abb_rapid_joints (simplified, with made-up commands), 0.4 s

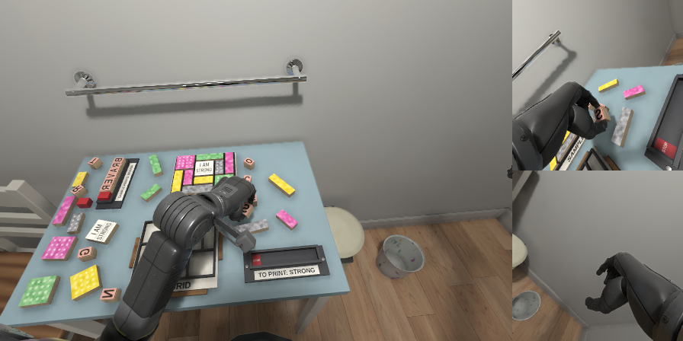R joints 39 51 -14 71 71 -53 -47, 611 -489 115, 36 -15 -92, 83 51 24, 34, tips 15 13 125, 15 80 125, 6 43 74, -10 40 66, -22 39 60. L joints 3 11 -13 137 7 -82 6, 403 139 85, 24 -5 -97, -94 25 -25, 14, tips 15 -26 124, 16 -66 125, 7 -45 63, -10 -43 56, -22 -42 51. Torso joints 261. Base. Camera 102 19 588, 63 19 -75, 27 -96 -2
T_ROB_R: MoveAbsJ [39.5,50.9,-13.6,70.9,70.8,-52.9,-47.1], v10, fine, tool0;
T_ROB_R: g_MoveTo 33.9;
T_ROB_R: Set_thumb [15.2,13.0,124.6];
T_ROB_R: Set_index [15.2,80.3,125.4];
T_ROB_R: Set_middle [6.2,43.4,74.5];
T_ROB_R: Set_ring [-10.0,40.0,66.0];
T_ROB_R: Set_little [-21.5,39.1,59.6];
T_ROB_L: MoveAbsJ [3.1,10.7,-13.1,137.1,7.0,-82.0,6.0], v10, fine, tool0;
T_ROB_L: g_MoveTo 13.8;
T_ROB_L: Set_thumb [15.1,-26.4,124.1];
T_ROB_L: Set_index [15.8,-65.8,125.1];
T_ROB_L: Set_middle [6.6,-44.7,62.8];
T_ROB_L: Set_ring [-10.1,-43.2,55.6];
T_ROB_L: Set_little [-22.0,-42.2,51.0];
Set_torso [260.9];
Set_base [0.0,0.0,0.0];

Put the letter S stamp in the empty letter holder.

T_ROB_R: MoveAbsJ [39.5,50.9,-13.6,71.0,70.8,-53.0,-47.1], v10, fine, tool0;
T_ROB_R: g_MoveTo 34.1;
T_ROB_R: Set_index [14.9,80.1,125.4];
T_ROB_R: Set_middle [6.2,44.2,74.6];
T_ROB_R: Set_ring [-10.1,40.1,66.1];
T_ROB_R: Set_little [-21.1,39.4,59.8];
T_ROB_L: MoveAbsJ [10.0,3.0,-40.3,132.2,-22.9,-94.1,35.9], v300, fine, tool0;
T_ROB_L: g_MoveTo 0.1;
T_ROB_L: Set_thumb [16.8,-42.8,119.4];
T_ROB_L: Set_index [17.9,-49.6,120.1];
T_ROB_L: Set_middle [6.6,-44.7,62.7];
T_ROB_L: Set_ring [-10.2,-43.5,55.4];
T_ROB_L: Set_little [-21.6,-42.2,51.1];
